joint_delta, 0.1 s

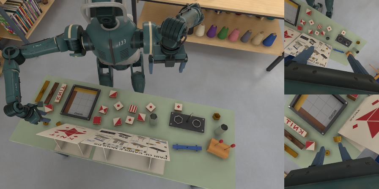R joints 109 70 -117 87 -67 87 -113, 428 -408 911, -16 24 -96, 81 59 2, 44. L joints -24 147 57 71 137 -115 32, 402 254 1294, 0 0 -100, 0 100 0, 110. Torso joints 345. Base. Camera 824 146 1890, -47 1 -88, 4 100 -1

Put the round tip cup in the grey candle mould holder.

R404435506305633548370512 L500500500500500500500500 B500500500
